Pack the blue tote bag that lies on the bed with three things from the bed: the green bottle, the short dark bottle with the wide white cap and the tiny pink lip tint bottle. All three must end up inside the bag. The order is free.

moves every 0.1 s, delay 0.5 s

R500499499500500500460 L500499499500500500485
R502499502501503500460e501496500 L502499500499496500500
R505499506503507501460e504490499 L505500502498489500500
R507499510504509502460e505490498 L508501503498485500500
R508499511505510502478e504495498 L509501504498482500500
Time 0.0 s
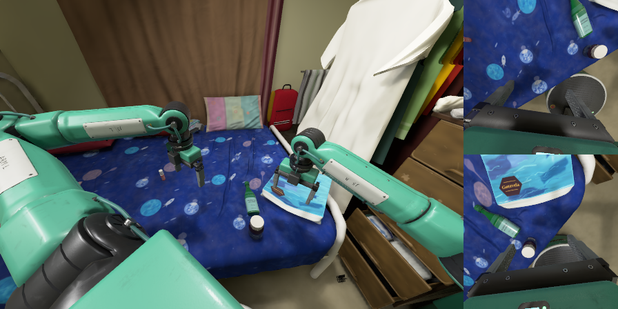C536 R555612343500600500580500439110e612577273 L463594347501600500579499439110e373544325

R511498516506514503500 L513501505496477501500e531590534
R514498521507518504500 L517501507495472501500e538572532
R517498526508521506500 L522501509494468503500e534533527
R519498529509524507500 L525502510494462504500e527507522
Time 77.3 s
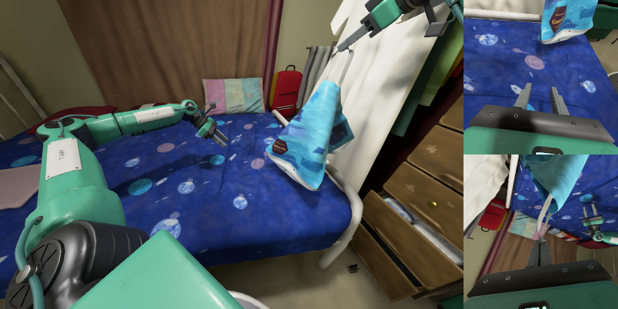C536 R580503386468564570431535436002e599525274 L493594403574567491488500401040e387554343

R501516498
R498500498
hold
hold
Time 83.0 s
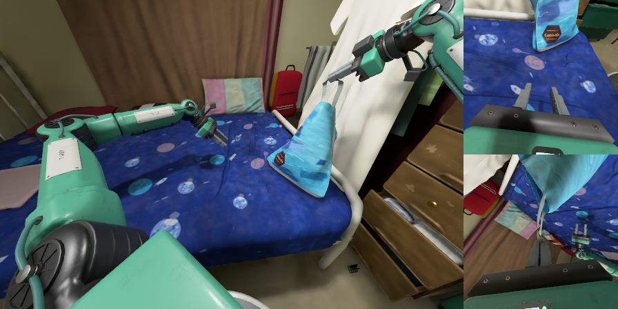C536 R578520384460560569455552428001e613540270 L493594403574567491488500401040e386554343

R500521498
R500540498e523539500
R502533499e516531501
R500512498
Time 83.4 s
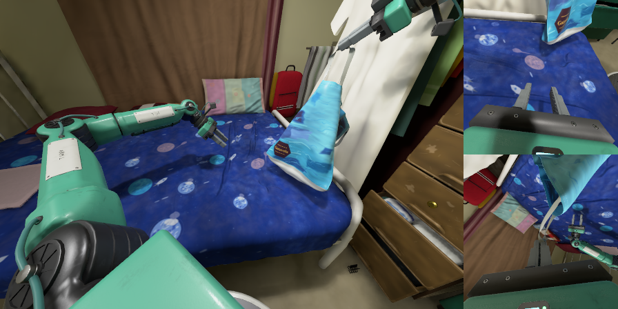C536 R578503383457562566459552425001e603525272 L493594403574567491488500401040e387554343

hold
hold
hold
R500499499
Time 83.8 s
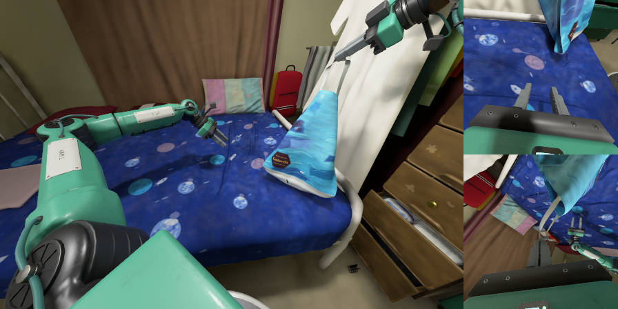C536 R578514383458562566458552425001e609536272 L493594403574567491488500401040e386554343

hold
R500499499
hold
hold
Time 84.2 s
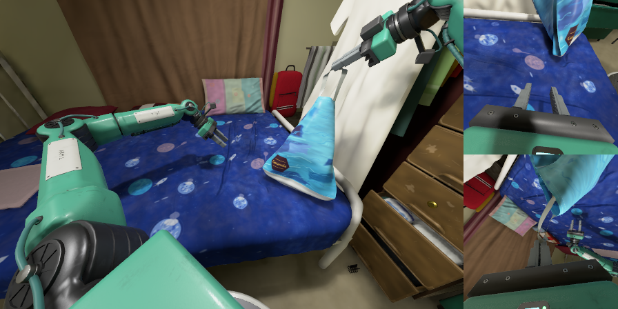C536 R578515383458561567458552425001e610536271 L493594403574567491488500401040e387555343

R501515501
R502532505500501500500
R506543511502507501500
R508541517505514502500
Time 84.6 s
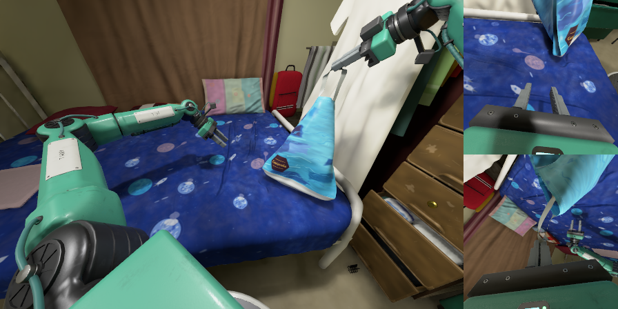C536 R578515383457561566458552425001e610536271 L493594403574567491488500401040e387554343

R513537524507518501500
R516533531508519500500
R519529534508519499500
R520528535508519499500
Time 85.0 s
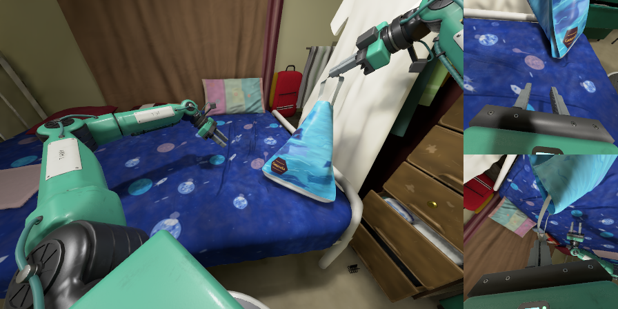C536 R579524385459561567457552426001e613544271 L493594403574567491488500401040e387554343

R521528534507520498500
R520530532507520497500
R521532529507521496500
R520535526507520496500
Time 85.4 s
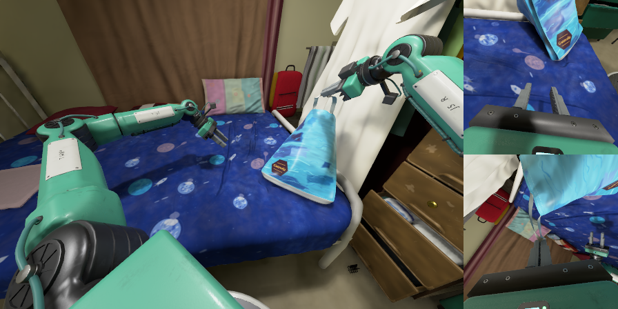C536 R584540396477554581440558445001e615553271 L493594404574567491488500401040e387555343

R517536524505516503500
R515538523504511510500
R513541518503509514500
R510544514503509515500
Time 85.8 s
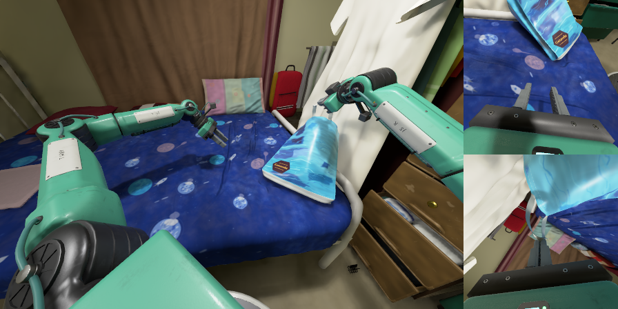C536 R592551409499546589431564466001e611556275 L493594403574567491488500401040e387555343

R506544508503508515500
R504545505504508515500
R504540502504508516500
R501531501503507515500
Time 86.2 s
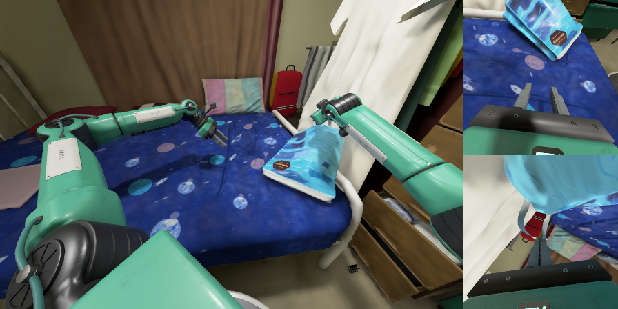C536 R600569421518540590421560489001e600565281 L493594403574567491488500401040e387554343

R501517500502504509500
hold
hold
hold
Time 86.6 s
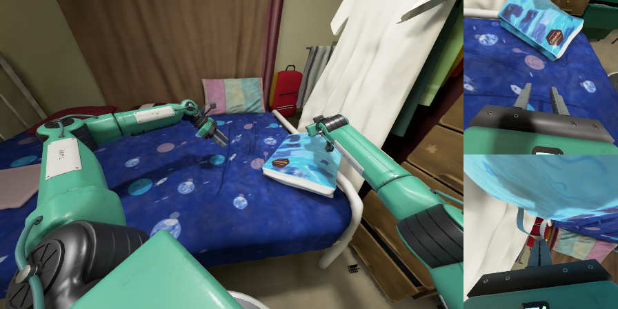C536 R602588425519540589409541501001e595575283 L493594403574567491488500401040e387554343

hold
hold
R500498498
hold
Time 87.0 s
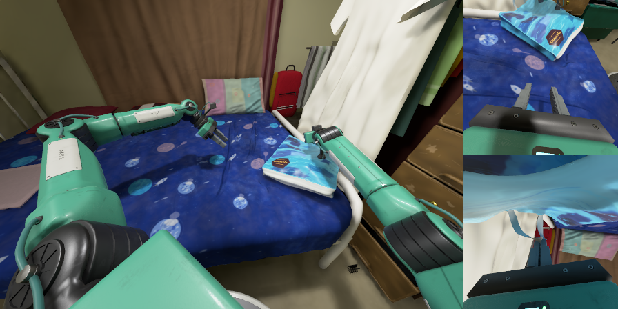C536 R602595425519540589405531506001e594577283 L493594403574567491488500401040e387554343

R500498498
hold
hold
hold
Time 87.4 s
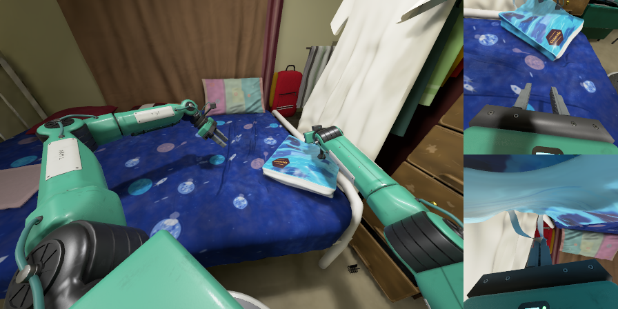C536 R602595425519541589405531506001e594577283 L493594403574567491488500401040e387554343

hold
hold
hold
hold
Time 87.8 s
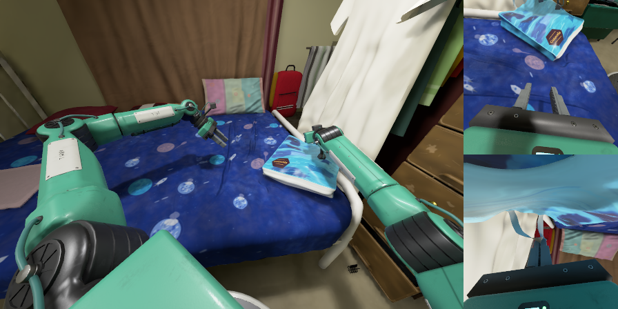C536 R602595425519541589405531506001e594577283 L493594403574567491488500401040e387554343

hold
hold
hold
hold
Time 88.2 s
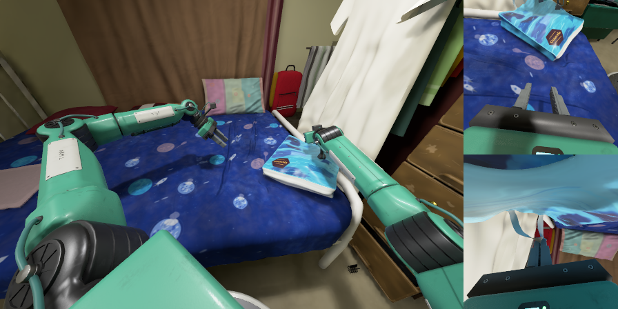C536 R602595425519541589405531506001e594577283 L493594403574567491488500401040e387554343

hold
R500498498500500500540
R500498498500500500540
R500499499500500500540
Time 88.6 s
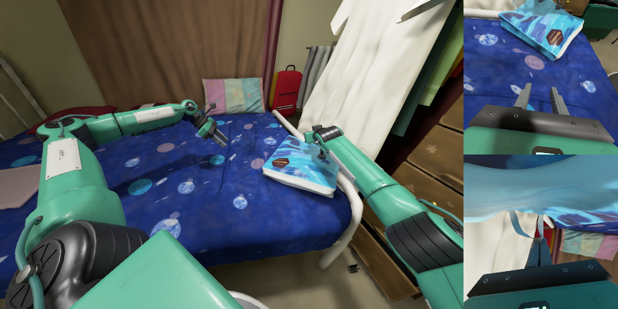C536 R602595425519541589405531506001e594577283 L493594403574567491488500401040e387554343

R500499499500500501529
hold
hold
R498495493
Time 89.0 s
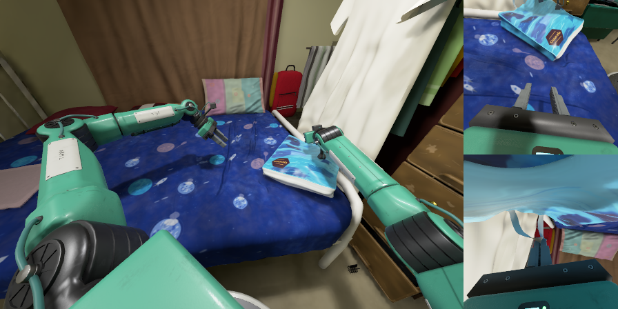C536 R602594425519541589405531506020e594577283 L493594403574567491488500401040e387554343

R496489481
R494481469499500500500e532512480
R493473463497500500500
R492466464494500502500
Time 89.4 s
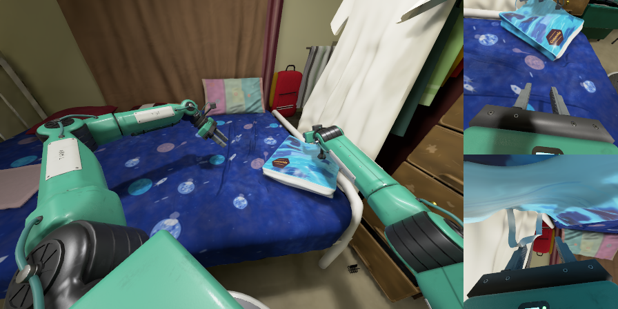C536 R603595425519541589405531506060e594577283 L493594403574567491488500401040e387554343

R493462467490499503500
R493459470486499504500
R493457471484499504500
R493459473484499504500
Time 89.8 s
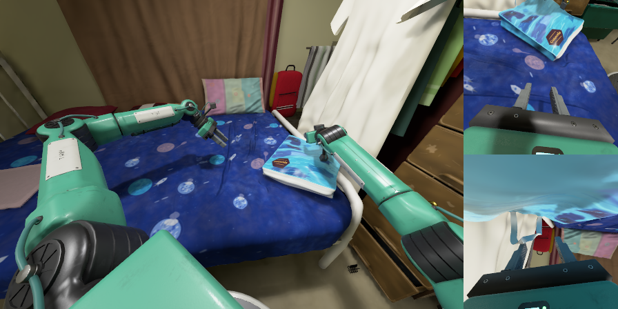C536 R601589416519542589405531506060e606581276 L493594403574567491488500401040e386554343

R494464475485499504500
R495474481489499503500
R497487490494500502500
hold
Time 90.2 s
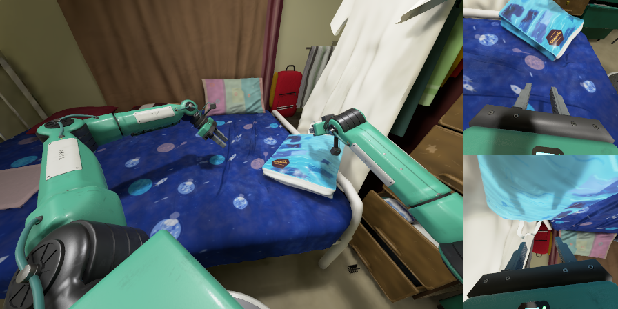C536 R598576405517553583404528502060e612574273 L493594403574567491488500401040e386555343

R500498499500500500500
hold
hold
hold
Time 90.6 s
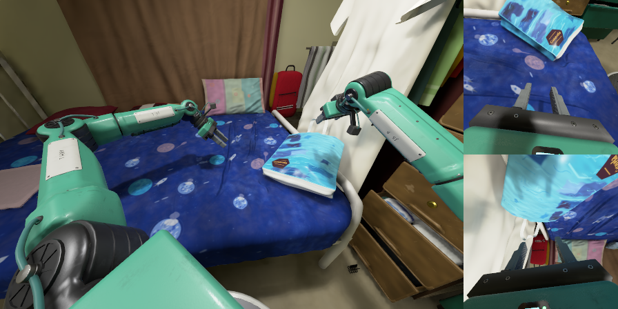C536 R596561395512570570403522495060e612560274 L493594404574567491488500401040e387555343

hold
hold
hold
hold
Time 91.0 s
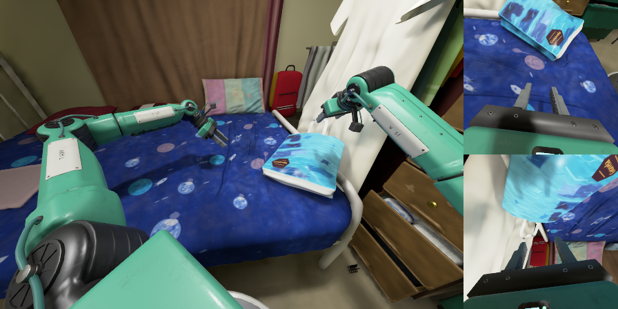C536 R595561394512571570402522495060e611560274 L493594403574567491488500401040e387555343

hold
hold
hold
hold
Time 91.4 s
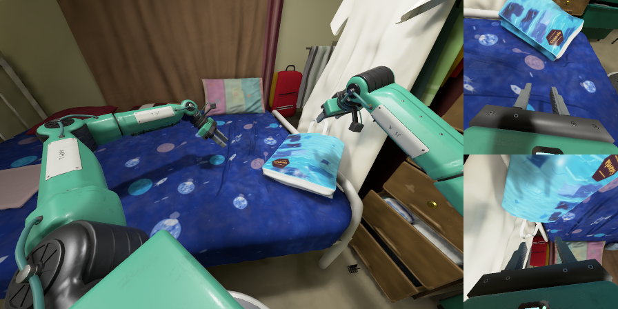C536 R595561394512571570402522495060e611560274 L493594403574567491488500401040e387555343

hold
hold
hold
hold
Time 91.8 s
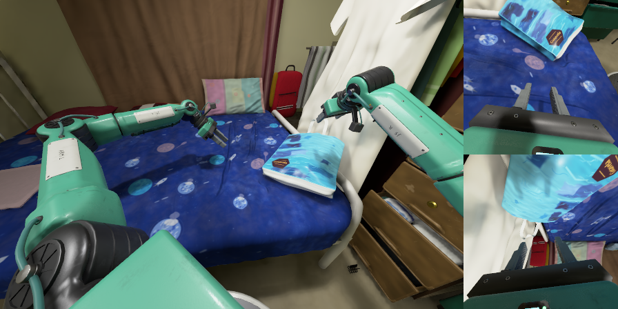C536 R596561394512571570402522495060e611560274 L493594403574567491488500401040e387555343

hold
hold
hold
hold
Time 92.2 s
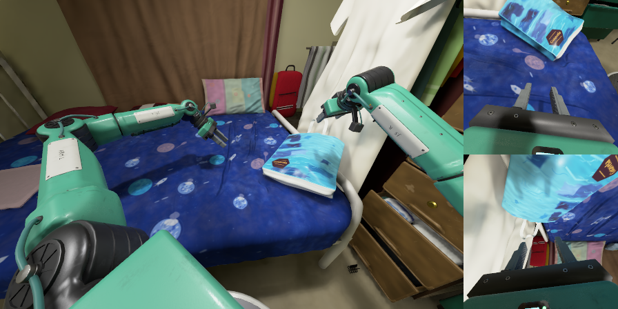C536 R596561394512571570402522495060e611560274 L493594403574567491488500401040e387555343

hold
hold
hold
hold
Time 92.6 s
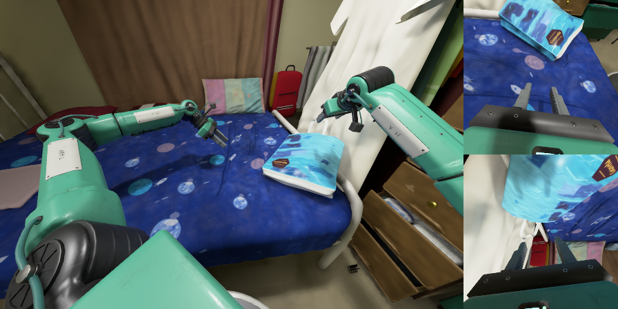C536 R596561394512571570402522495060e611560274 L493594403574567491488500401040e387555343

hold
hold
hold
hold
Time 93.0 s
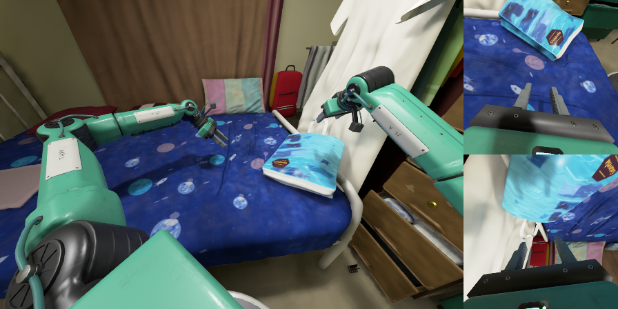C536 R596561394512571570402522495060e611560274 L493594403574567491488500401040e387555343

done
